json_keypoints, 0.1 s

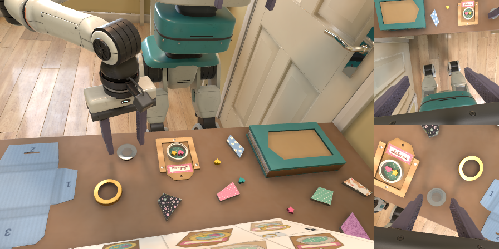R 489 -290 45, 0 0 -100, 23 -97 0, 63. L 319 20 310, 0 0 -100, 0 -100 0, 128. Camera 869 -306 509, -64 28 -71, 26 96 13
{"right": {"points": [489.0, -290.7, 165.1, 479.4, -249.7, 45.3, 498.3, -330.6, 45.0]}, "left": {"points": [319.0, 20.0, 430.2, 319.1, -53.8, 310.1, 319.0, 94.2, 310.3]}}

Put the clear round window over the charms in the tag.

{"right": {"points": [491.1, -289.7, 153.6, 482.6, -252.3, 33.7, 499.9, -326.4, 33.5]}, "left": {"points": [319.2, 20.0, 430.1, 319.3, -53.8, 310.0, 319.1, 94.2, 310.3]}}
